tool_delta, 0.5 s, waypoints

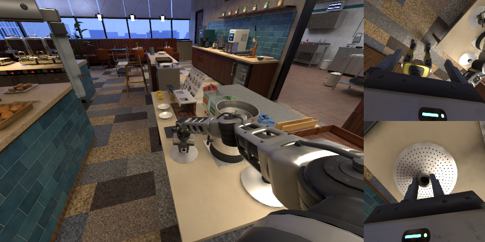R 11 576 588, 1 98 18, 100 0 -6, 31. L -188 64 146, 0 100 0, 78 0 63, 110. Base. Camera 596, 0 54 84, 100 0 0

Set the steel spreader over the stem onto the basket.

R511500439500499500469 L500500500 B500500500
